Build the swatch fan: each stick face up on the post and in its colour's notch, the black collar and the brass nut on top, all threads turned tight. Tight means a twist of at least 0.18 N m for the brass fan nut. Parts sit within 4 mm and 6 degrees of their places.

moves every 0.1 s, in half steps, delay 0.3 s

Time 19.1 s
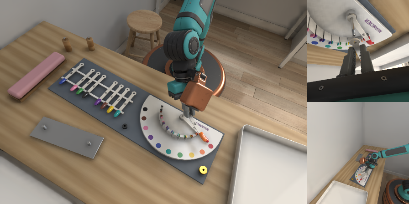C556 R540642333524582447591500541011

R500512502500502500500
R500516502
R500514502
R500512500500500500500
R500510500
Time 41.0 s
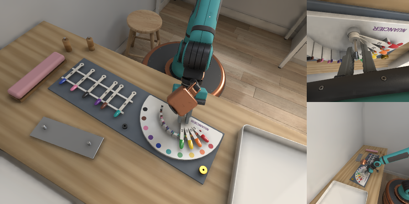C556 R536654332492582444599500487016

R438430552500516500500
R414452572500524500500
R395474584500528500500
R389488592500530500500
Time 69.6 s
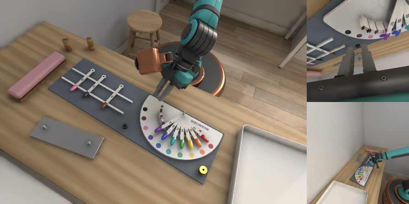C556 R511640350457582464564500423016

R383498587499482502500
R382496586499484502500
R380498588499484502500
R379496587499484502500
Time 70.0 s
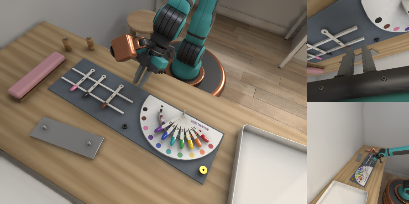C556 R492640363461582459572500430016

R380498588499482502500
R380500586499482502500
R380508584499482502500
R380518576499484502500
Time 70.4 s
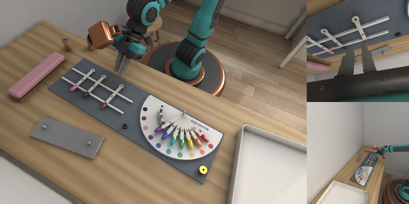C556 R474640376465582455578499437016

R387540557501486503500
R404560535501490503500
R430568512
R457560497
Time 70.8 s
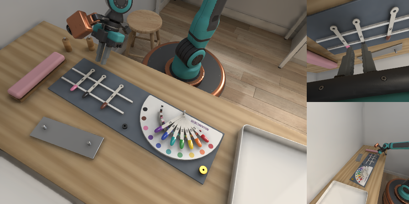C556 R458640387468582452583499444016

R481540493
R494520494500500500500
hold
hold
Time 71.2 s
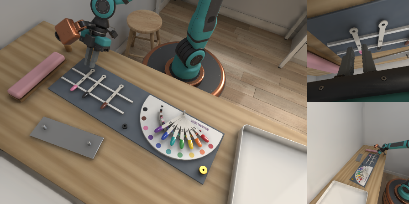C556 R444651391470582451586500448016

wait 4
R503496502
hold
hold
R499512494
R494526487
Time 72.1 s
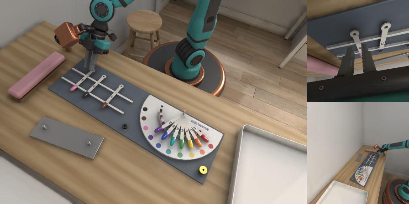C556 R444653390470582451586500448016

R493534484
R494530487
R497520493
R499510497
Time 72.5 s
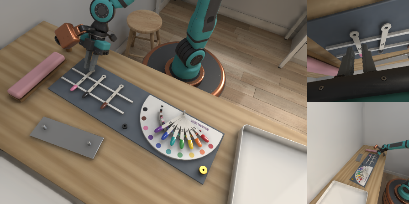C556 R444654389470582451586500448016

hold
R502500501
hold
R502498501500500500491
